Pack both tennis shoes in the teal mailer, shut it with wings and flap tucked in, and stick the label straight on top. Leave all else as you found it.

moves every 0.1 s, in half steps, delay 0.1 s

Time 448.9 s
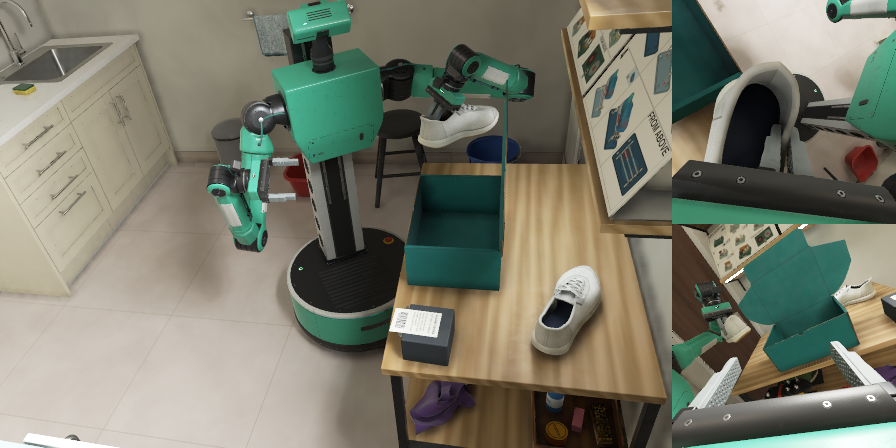C537 R443710584600507495492534406110e386791627 L542712642451587501448470580008e624716697

R497450500e498454496 L499448501e500456494
R497460503e503460506 L499458501e500458500
R499476504e505472513 L499474501e500468506
Le500486500
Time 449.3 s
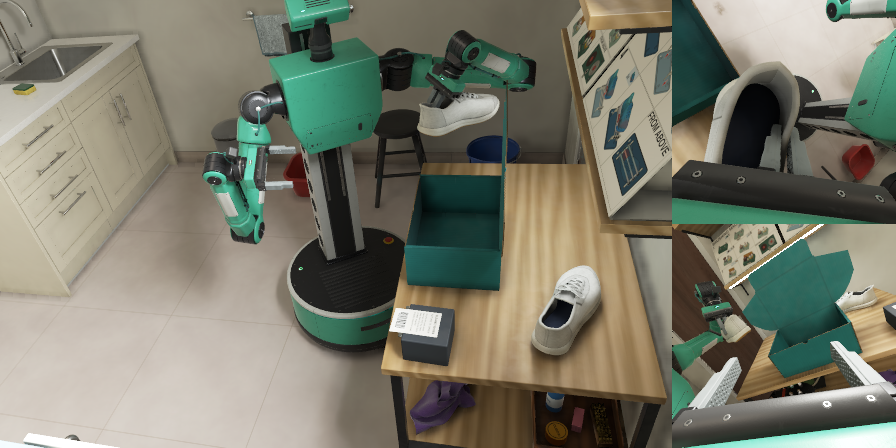C537 R443701584600507495492534406110e385781627 L542703642451587501448470580008e624706696

hold
L499498501
hold
hold
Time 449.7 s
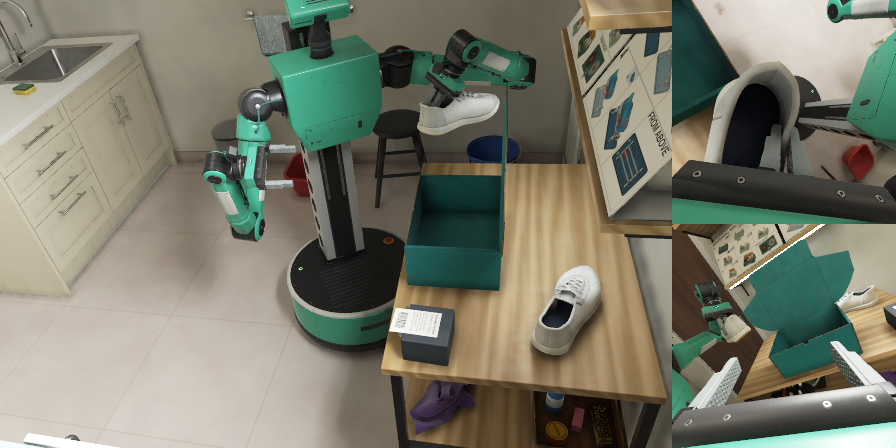C537 R443701584600507495492534406110e386780628 L542703642451587501448470580008e624704697

B501499501
B504495503
B509490508
B514484513
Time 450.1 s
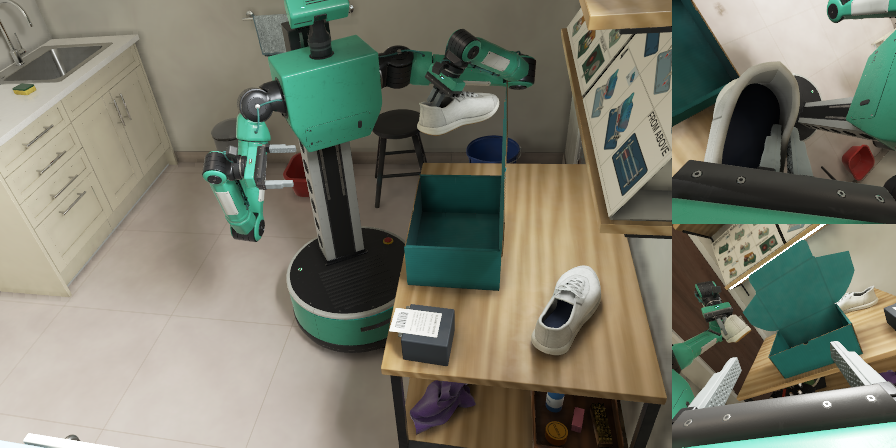C537 R443701583600508495493534406110e385780627 L542703641451587501448470580008e624704697

B519479517
R496500499 B523474521
B528470526
B532465530
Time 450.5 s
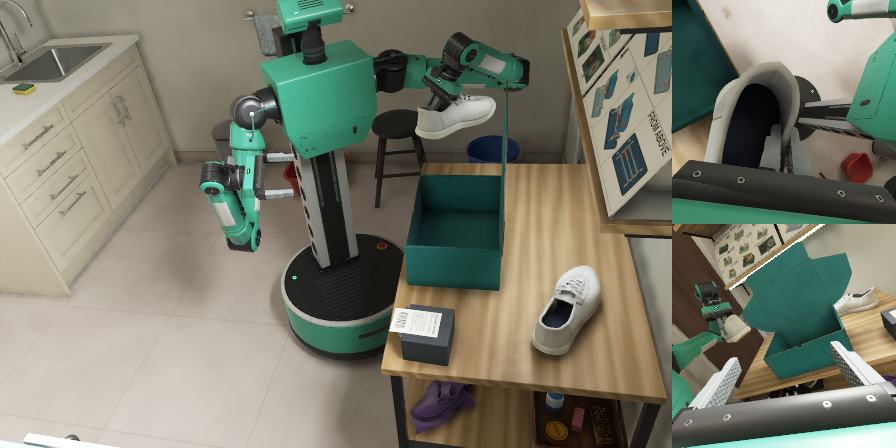C537 R443701571600507500498534406110e384780614 L539703635451587498444470577008e619704694

B536461533
B539457536
B542454539
B545452541
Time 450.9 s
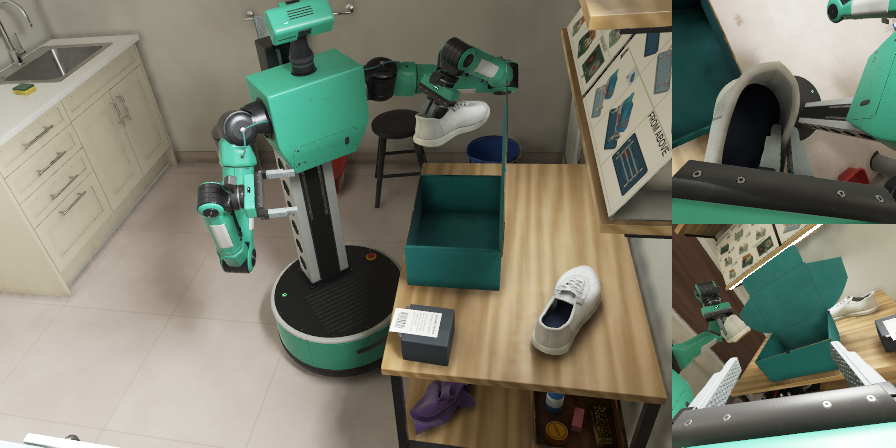C537 R446701550599507510507534406110e383780588 L535703623451587493436470571008e609704691

B548450543
B550447544
B550446546
B551445547
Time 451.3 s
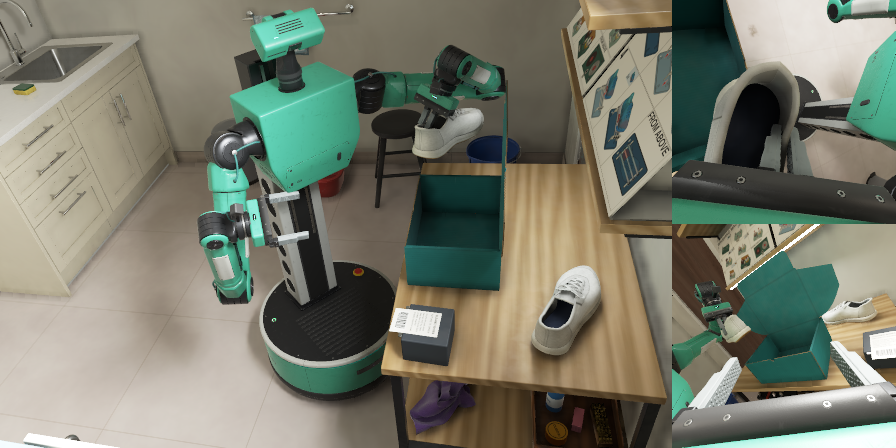C537 R453701523597507523519534408110e385780554 L531703606453587487428470562008e596704684

B552445547
B552445546
B551446546
B549448545
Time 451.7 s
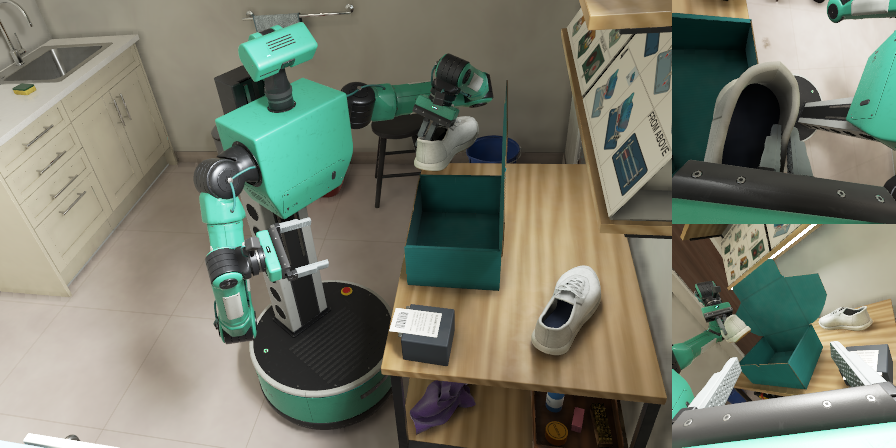C537 R463701495593507536531534411110e392780517 L530703589455587481420470552008e584704674

B547450543
B545452541
B543454539
B540457536
